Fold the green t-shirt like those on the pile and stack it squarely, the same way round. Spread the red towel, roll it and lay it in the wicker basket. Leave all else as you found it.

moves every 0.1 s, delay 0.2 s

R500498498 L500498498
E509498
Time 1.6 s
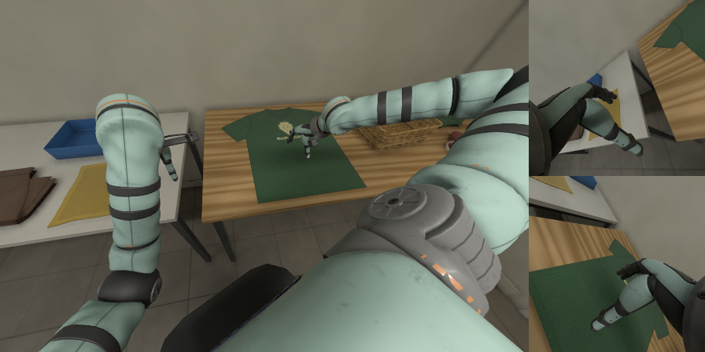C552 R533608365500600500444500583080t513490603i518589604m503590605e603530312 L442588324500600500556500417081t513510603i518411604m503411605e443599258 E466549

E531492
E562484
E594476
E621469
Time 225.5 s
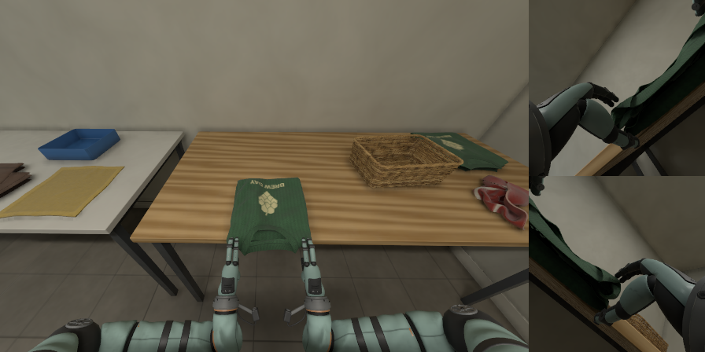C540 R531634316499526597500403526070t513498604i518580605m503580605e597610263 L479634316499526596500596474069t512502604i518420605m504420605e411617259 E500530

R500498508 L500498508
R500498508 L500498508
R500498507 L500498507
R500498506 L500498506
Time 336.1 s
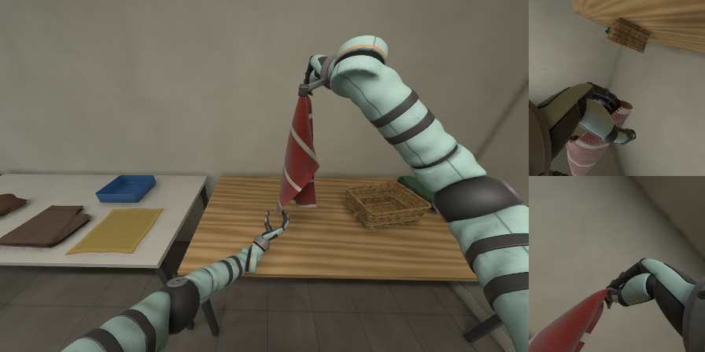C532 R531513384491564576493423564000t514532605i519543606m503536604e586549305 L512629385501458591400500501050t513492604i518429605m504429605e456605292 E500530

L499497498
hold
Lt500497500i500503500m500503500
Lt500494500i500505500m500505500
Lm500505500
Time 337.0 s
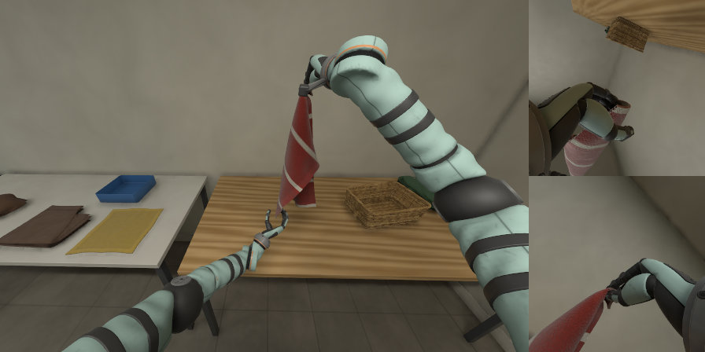C532 R531513384491564576493423564000t514532605i519543606m503536604e586549305 L512629386501458591400500501037t513485604i518435605m504436605e458604292 E500530

Lt500496500i500505500m500505500
Lt500496500i500506500m500505500
Lt500496500i500506500m500505500
Lt500496500i500506500m500505500
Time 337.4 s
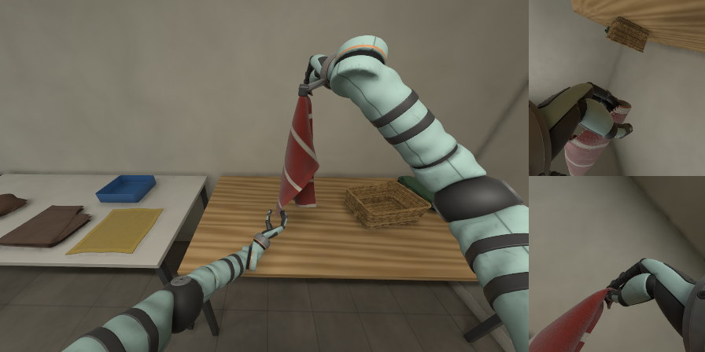C532 R531513384491564576493423564000t514532605i519543606m503536604e586549305 L512629386501458591400500501027t513481604i518442605m504442605e458604292 E500530

Lt500496500i500506500m500505500
Lt500496500i500506500m500505500
Lt500496500i500506500m500506500
Lt499495500i500506500m500506500
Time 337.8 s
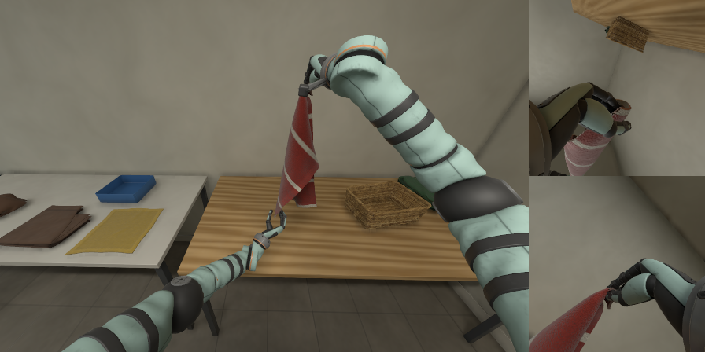C532 R531513384491564576493423564000t514532605i519543606m503536604e586549305 L512629386501458591400500501015t513477605i518449606m504448606e458604292 E500530

Lt499495500i500506500m500506500
Lt500495500i500507499m500506500
Lt500495500i500507498m500506500
Lt500494499m500506499
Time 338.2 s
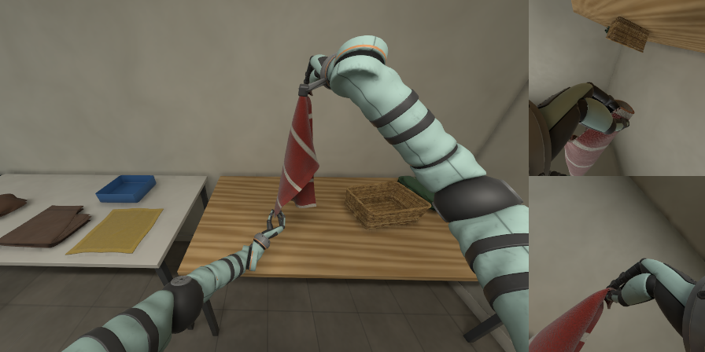C532 R531513384491564576493423564000t514532605i519543606m503536604e586549305 L512629386501458591400500501003t513471605i518456606m504455606e458604292 E500530

Lt500494499m500505499
Lt502483494i498511495m500506496
Lt504470487i496519490m501510494
Lt506461478i496525485m501514491
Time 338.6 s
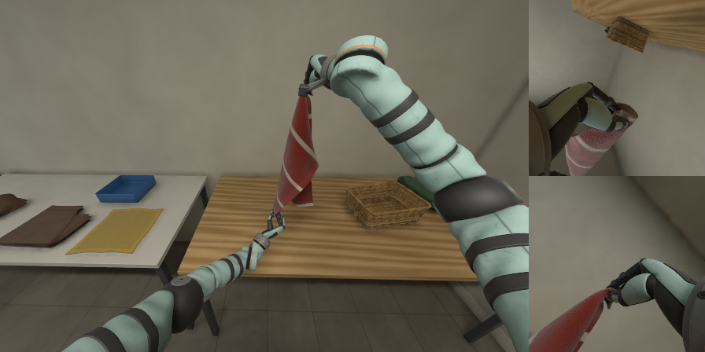C532 R531513384491564576493423564000t514532605i519543606m503536604e586549305 L512629386501458591400500501000t512471605i519459605m503459606e458604292 E500530

Lm502513492
Lt506463479
hold
hold
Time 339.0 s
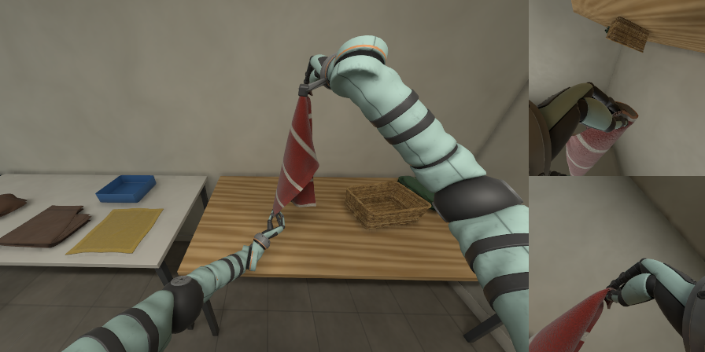C532 R531513384491564576493423564000t514532605i519543606m503536604e586549305 L512629386501458591400500501000t512469605i518460605m504460606e458604292 E500530

hold
hold
hold
hold
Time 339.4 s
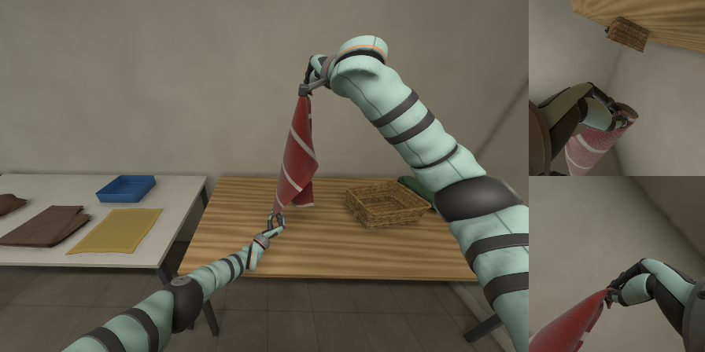C532 R531513384491564576493423564000t514532605i519543606m503536604e586549305 L512629386501458591400500501000t512469605i518460605m504460606e458604292 E500530

hold
hold
hold
hold
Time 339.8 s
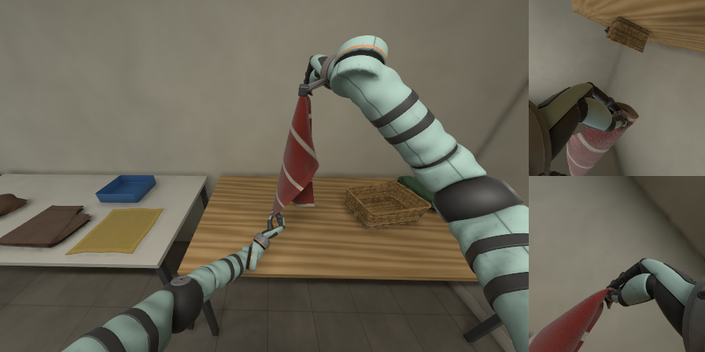C532 R531513384491564576493423564000t514532605i519543606m503536604e586549305 L512629386501458591400500501000t512469605i518460605m504460606e458604292 E500530

hold
hold
Ri495473484
hold
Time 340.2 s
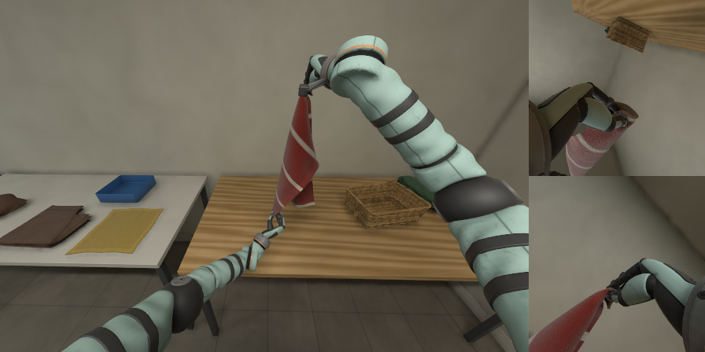C532 R531513384491564576493423564000t514532605i519543606m503536604e586549305 L512629386501458591400500501000t512469605i518460605m504460606e458604292 E500530

hold
hold
hold
hold
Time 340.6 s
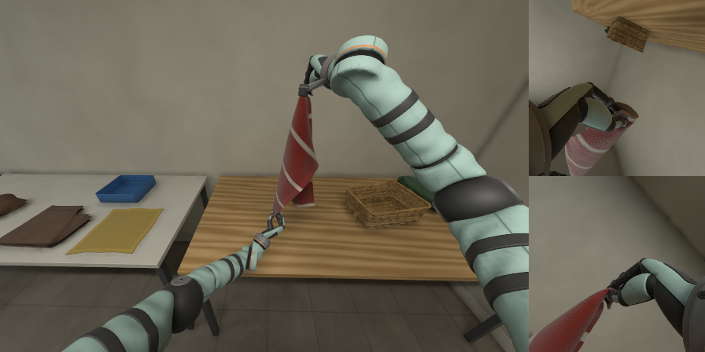C532 R531513384491564576493423564000t514532605i519543606m503536604e586549305 L512629386501458591400500501000t512469605i518460605m504460606e458604292 E500530

hold
hold
hold
hold
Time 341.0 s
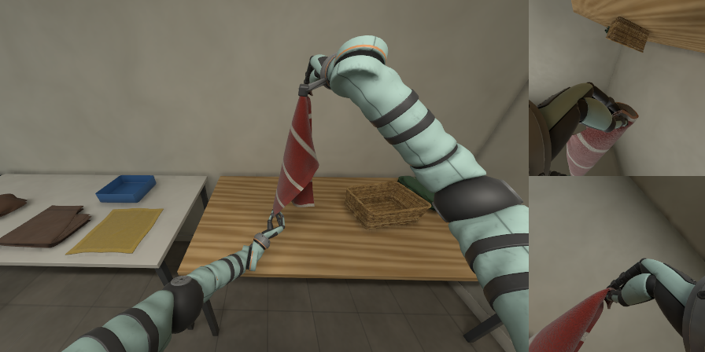C532 R531513384491564576493423564000t514532605i519543606m503536604e586549305 L512629386501458591400500501000t512469605i518460605m504460606e458604292 E500530

hold
hold
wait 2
R500499498 L497496498499501499500
R502501498 L494495498498502497500
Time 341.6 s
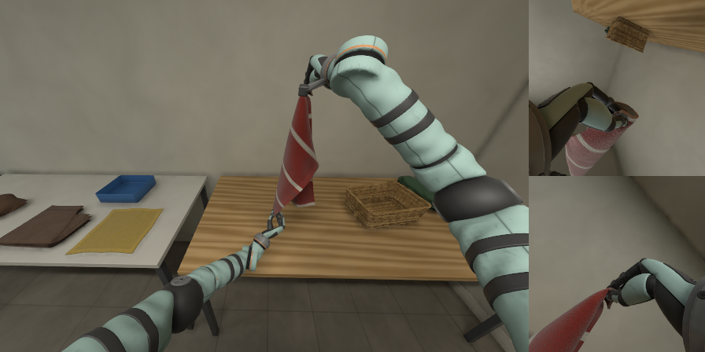C532 R531513384491564576493423564000t514532605i519543606m503536604e586549305 L512629386501458591400500501000t512469605i518460605m504460606e458604292 E500530

R504503499499500500500 L489493498496503495500
R506504499 L484491498494505493500
R507506499 L480489498493506491500
R508508499499500500500 L479487499492507490500
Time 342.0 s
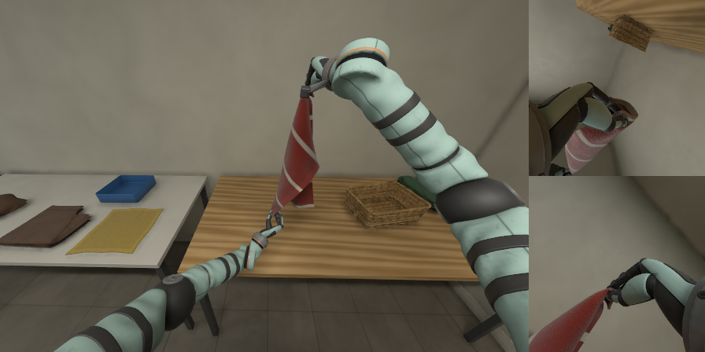C532 R532514384491565576493424564000t514532605i519543606m503536604e587550305 L510628386502461592400504504000t512469605i518460605m504460606e451604293 E500530

R509509499 L479486499491508490500
R510510500499499499500 L480485498491508490500
R510510500498499499500 L481485499491508489500
R509510499e510504495 L481484499492508489500
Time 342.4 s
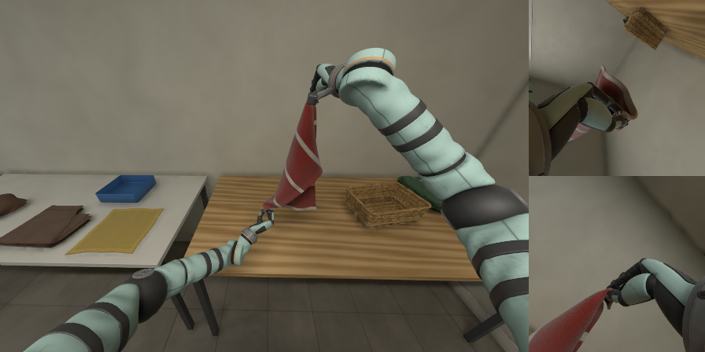C532 R536518384491565575493424565000t514532605i519543606m503536604e591553303 L502624386506473596403520512000t512469605i518460605m504460606e436602295 E500530

R508510499499500500500 L482483499492507490500
R508511499 L483483499491507490500
R508511499499500500500 L483483499491508489500
R508511499498500500500 L484482499492508489500
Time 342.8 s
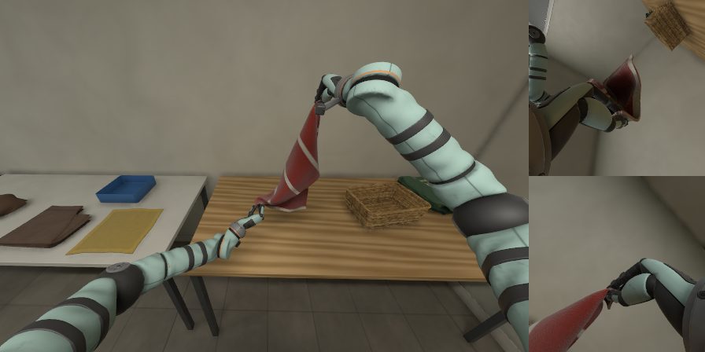C532 R540524384491567574492426567000t514532605i519543606m503536604e595556301 L494618386514485598409537519000t512469605i518461605m504460606e425598296 E500530

R508512499 L486481499492507490500
R508513499499500500500 L487481499491507490500
R507512499499500500500 L488481499491508489500
R507512499499499499500 L490481499491508489500
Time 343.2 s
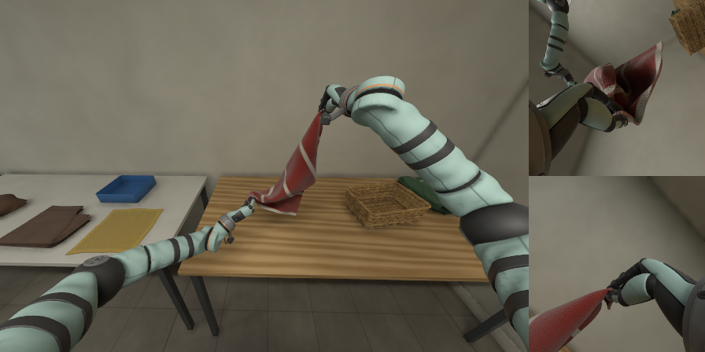C532 R544530385491569572492427568000t514532605i519543606m503536604e599559299 L487611386524495597419554522000t512469605i518461605m504460606e417592296 E500530

R507513499499499499500 L492480499491507490500
R507514499498500500500 L492480500491507490500
R507514498498500500500 L494479499491505490500
R506514498498499500500 L496478499490502491500
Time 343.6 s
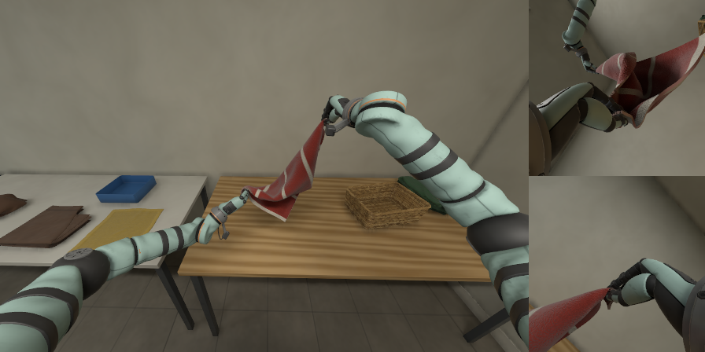C532 R547537385491570571491428569000t514532605i519543606m503536604e602563297 L483604386535505594432570522000t512468605i518461605m504460606e411587297 E500530

R506515498498498500500 L497476499489499493500
R507517499498497499500 L498473498487496495500
R507519499497496499500 L498472498486494496500
R507519498497496500500 L498471498487494496500e489490497
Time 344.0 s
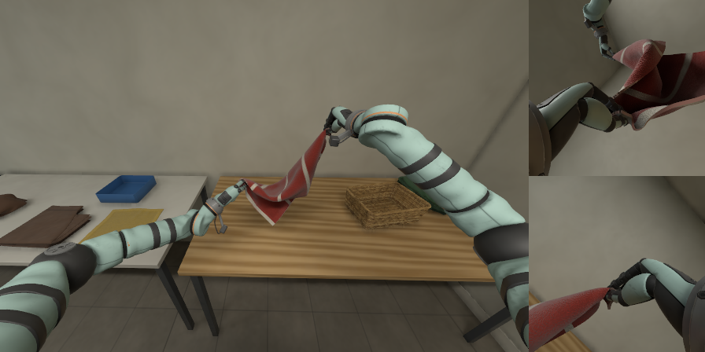C532 R550544385490572569490430571000t514532605i519543606m503536604e605566295 L481595387540514591443581512000t512468605i518461605m504460606e406582296 E500530

R506520498498497500500 L499469497487494495500e491485499
R506520499498497499500 L499468497486494495500e493477502
R506520499497497499500 L499467497486494496500e495466504
R506522499497497499500 L499467497486494496500e497457505
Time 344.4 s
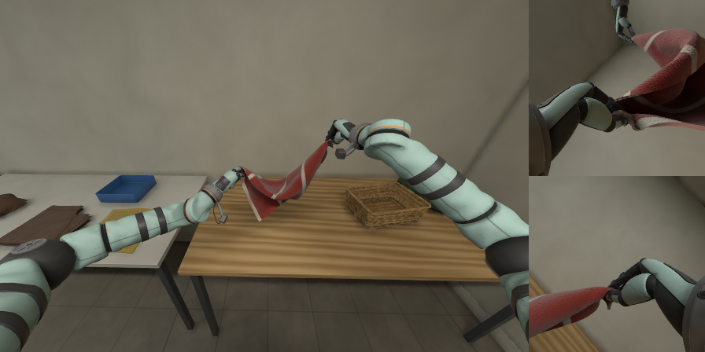C532 R553553385487574565485433573000t514532605i519543606m503536604e608570291 L480583386533531589448585489000t512468605i518461605m504460606e401576295 E500530

R506523499497497499500 L499466497486494496500
R506524499497496500500 L499465497486494496500
R505523499497496500500 L498463497485494495500
R504524498498497499500 L498463496485494495500
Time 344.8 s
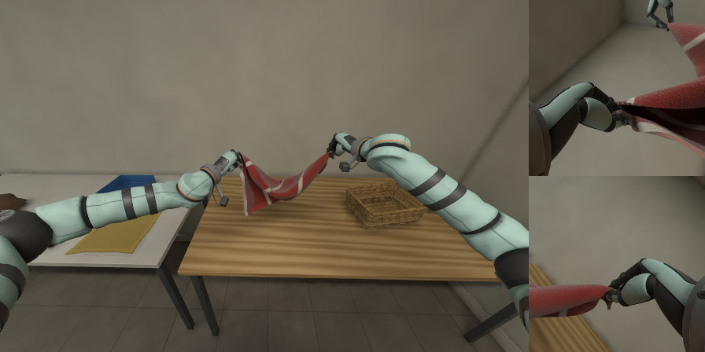C532 R556564385485577562481437575000t514532605i519543606m503536604e611573288 L480569385528548583455583467000t512468604i518461605m504460606e399559296 E500530

R504525498498497499500e504505494 L499462496485494496500e510449495
R504525499497497499500 L499462497486494496500e513449493
R503523499497497499500 L499465497487494496500
R502519499498497500500 L500470497489495497500
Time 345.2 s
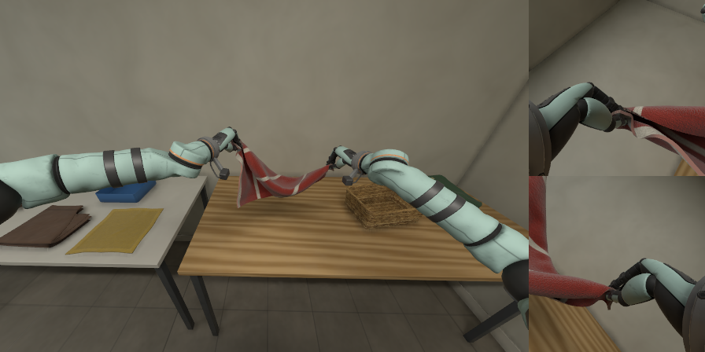C532 R558575385483580558476440576000t514532605i519543606m503536604e613576285 L479554384525563573465576446000t512468604i518461605m504460606e401537294 E500530

R502513499 L500478497492496498500
R501507499499499500500 L499486497495498498500
R499503498 L498492498
hold
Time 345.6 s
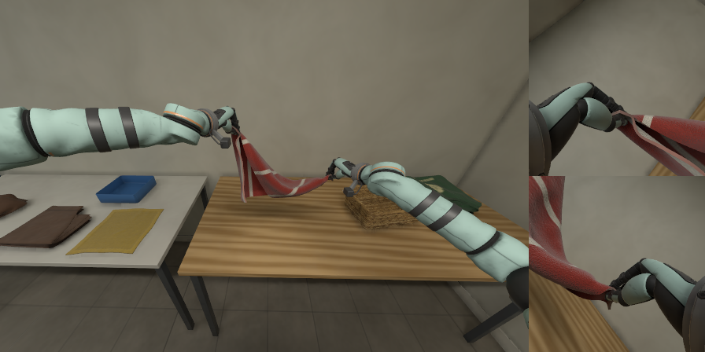C532 R559585385481581555473442577000t514532605i519543606m503536604e614579283 L479542383523573564473568432000t512468604i518461605m504460606e405522291 E500530

hold
hold
hold
hold
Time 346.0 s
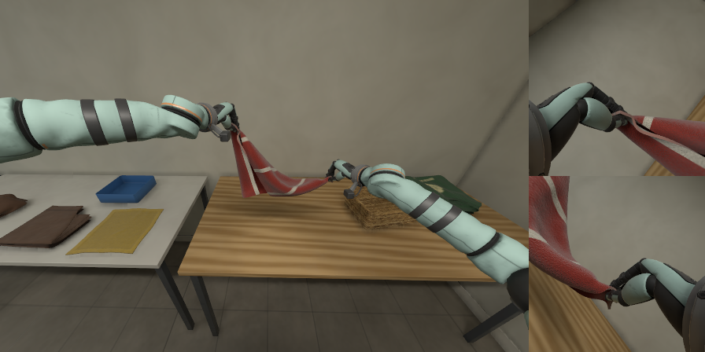C532 R559586385481582554473443577000t514532605i519543606m503536604e614579283 L479541383523574563474567431000t512468604i518461605m504460606e406521290 E500530

L500499498499499500500
hold
L500499499500500500500
R499498499
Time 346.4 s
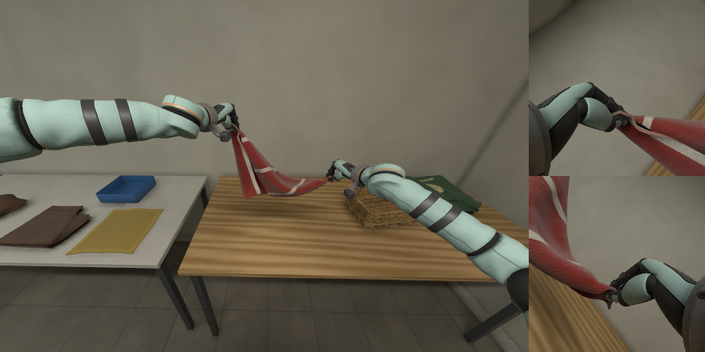C532 R559586385481582554473443577000t514532605i519543606m503536604e614579283 L479541383523574563474567430000t512468604i518461605m504460606e406521290 E500530

hold
hold
hold
hold
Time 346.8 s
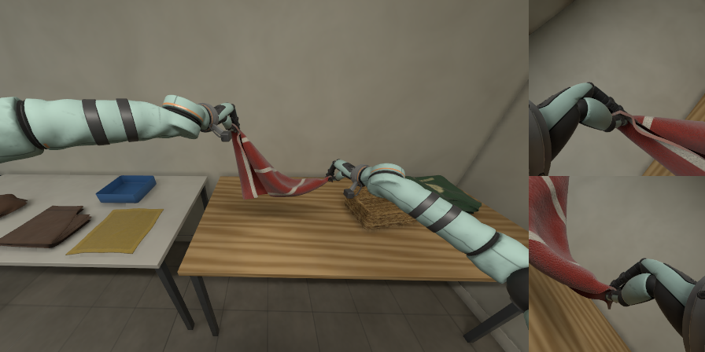C532 R559586385481582554473443577000t514532605i519543606m503536604e614579283 L479541383523575563474567430000t512468604i518461605m504460606e406521291 E500530

hold
hold
hold
hold
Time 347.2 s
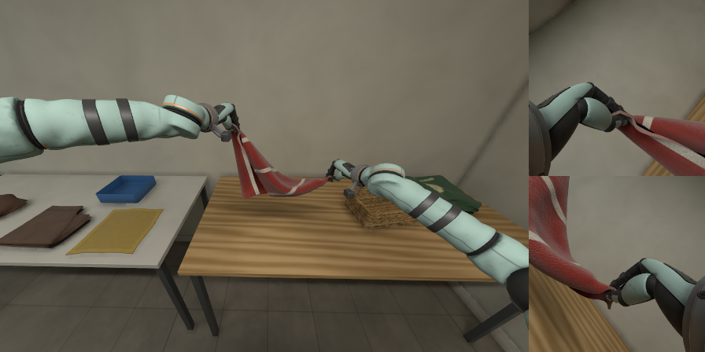C532 R559586385481582554473443577000t514532605i519543606m503536604e614579283 L479541383523575563474567430000t512468604i518461605m504460606e406521291 E500530

hold
hold
hold
hold
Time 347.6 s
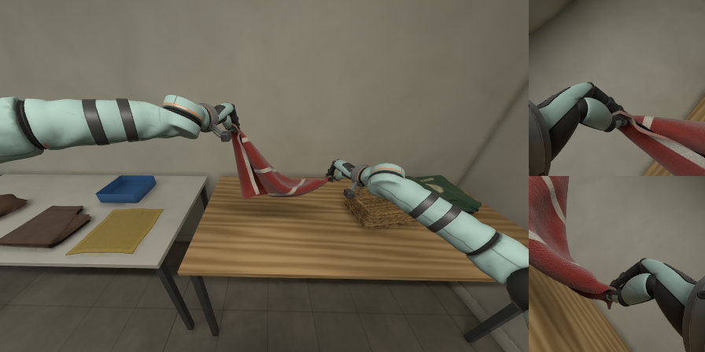C532 R559586385481582554473443577000t514532605i519543606m503536604e614579283 L479541383523575563474567430000t512468604i518461605m504460606e406521291 E500530

hold
hold
hold
hold
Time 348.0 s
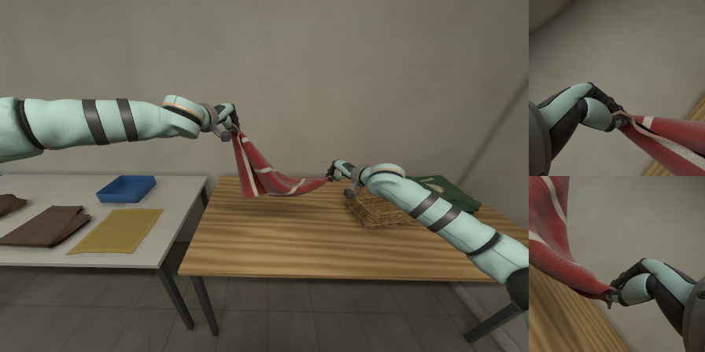C532 R559586385481582554473443577000t514532605i519543606m503536604e614579283 L479541383523575563474567430000t512468604i518461605m504460606e406521291 E500530

hold
hold
hold
hold
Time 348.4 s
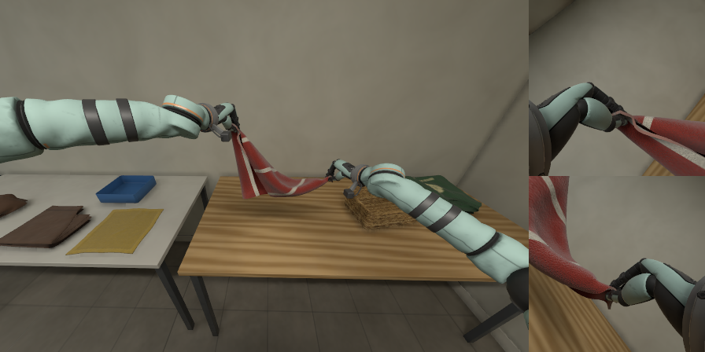C532 R559586385481582554473443577000t514532605i519543606m503536604e614579283 L479541383523575563474567430000t512468604i518461605m504460606e406521291 E500530

hold
hold
hold
hold
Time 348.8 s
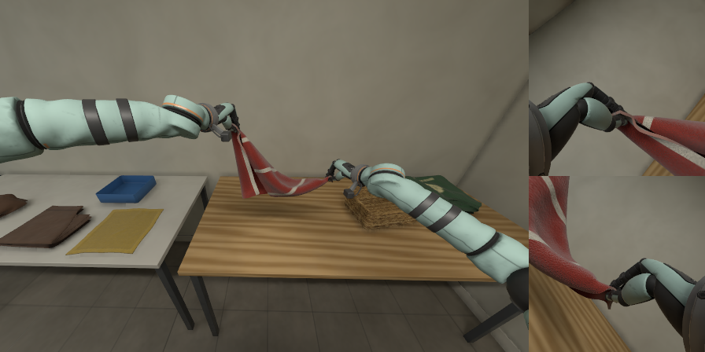C532 R559586385481582554473443577000t514532605i519543606m503536604e614579283 L479541383523575563474567430000t512468604i518461605m504460606e406521291 E500530

hold
hold
hold
hold
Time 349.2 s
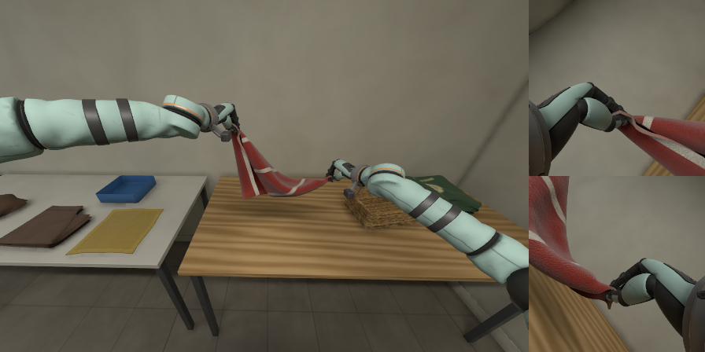C532 R559586385481582554473443577000t514532605i519543606m503536604e614579283 L479541383523575563474567430000t512468604i518461605m504460606e406521291 E500530

hold
hold
hold
R497501499
R495505499500499500500
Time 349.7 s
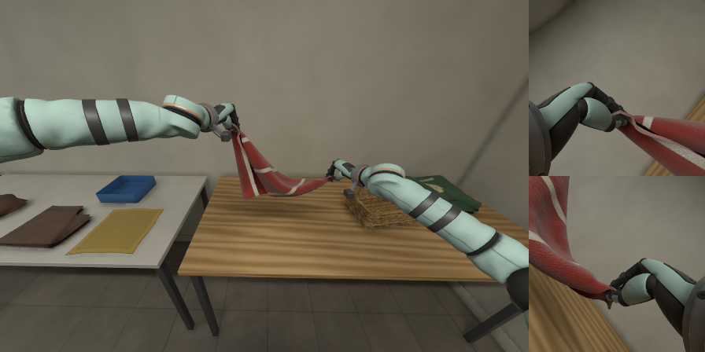C532 R559586385481582554473443577000t514532605i519543606m503536604e614579283 L479541383523575563474567430000t512468604i518461605m504460606e406521291 E500530

R490512499500497500500
R485518499500496500500
R482522500500495499500
R480525500501494500500
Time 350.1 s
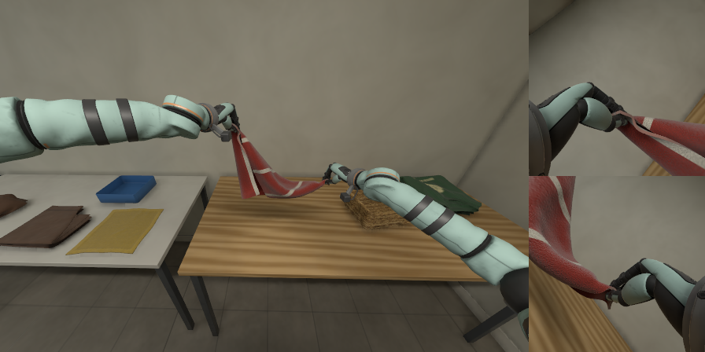C532 R556590385479582553471443577000t514532605i519543606m503536604e613581284 L479541383523575563474567430000t512468604i518461605m504460606e406521291 E500530

R480525500501494500500
R480526500500495500500
R479526500500495500500
R479526500500494500500
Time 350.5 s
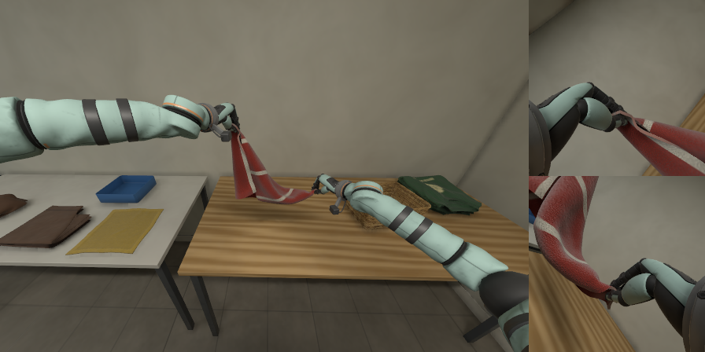C532 R547602386475582552464442573000t514532605i519543606m503536604e609586285 L479541383523575563474567430000t512468604i518461605m504460606e407521291 E500530

R480526500500494500500
R480526500500494500500
R481523500500495500500
R485519500500496499500
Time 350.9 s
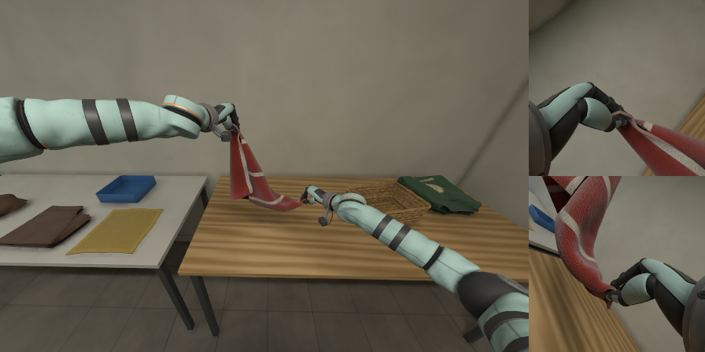C532 R538615386470582549458442570000t514532605i519543606m503536604e603591287 L479541383523575563474567430000t512468604i518461605m504460606e407521291 E500530

R490512499500497500500
R493506498
R496502498500499500500
hold
